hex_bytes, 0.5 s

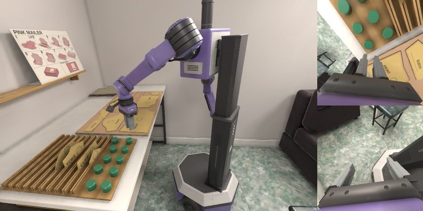R 556 820 1115, 42 75 -51, -59 -19 -78, 94. L -168 394 647, 0 100 0, -64 0 77, 20. Base. Camera 1286, -3 41 91, 100 7 0

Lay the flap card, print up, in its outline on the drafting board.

800800800800800800000CC68107577ED81236ECAC800800800
